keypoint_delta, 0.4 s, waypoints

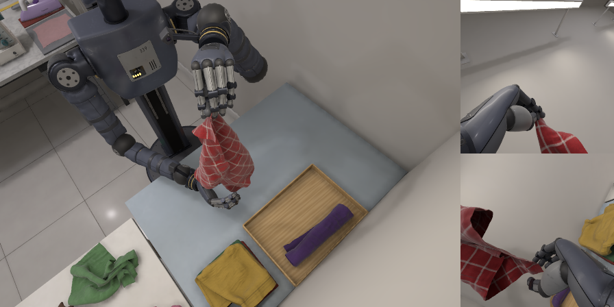R -53 798 308, 94 -34 8, 8 0 -100, 30, tips 15 25 125, 21 69 126, 4 70 125, -13 71 121, -27 73 109. L -74 403 311, 2 57 -82, -2 82 57, 0, tips 14 -54 120, 22 -48 125, 2 -47 125, -13 -47 122, -28 -49 110. Base. Camera 1835, -7 88 48, 100 8 0

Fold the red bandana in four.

R500500500501500485498500516t500508500i500489500m500492500r500492500l500493500 L500500500t506477485i497519491m503510494r500500500l500500500 B500500500
